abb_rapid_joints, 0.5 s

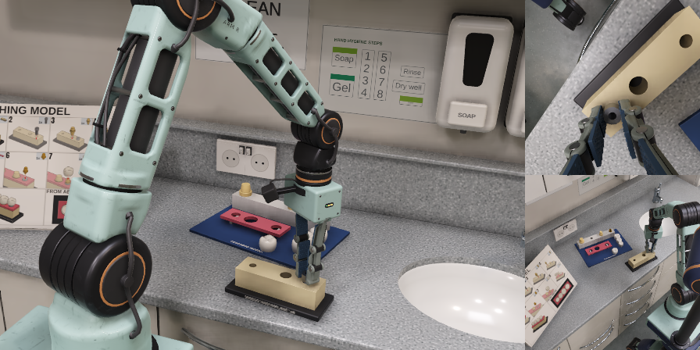R joints 19 19 -10 116 4 45 7, 400 -198 80, 0 -1 -100, 62 78 -1, 19. Torso joints 356. Base. Camera -515 -394 639, 88 28 -37, 32 -95 4
MoveAbsJ [18.8,18.6,-10.3,116.4,3.9,45.1,7.1], vmax, fine, tool0;
g_MoveTo 19.5;
Set_torso [355.8];
Set_base [0.0,0.0,0.0];

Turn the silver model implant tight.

MoveAbsJ [8.6,19.6,-22.1,116.3,9.6,45.6,61.7], vmax, fine, tool0;
g_MoveTo 0.0;
Set_base [0.0,-0.1,0.0];
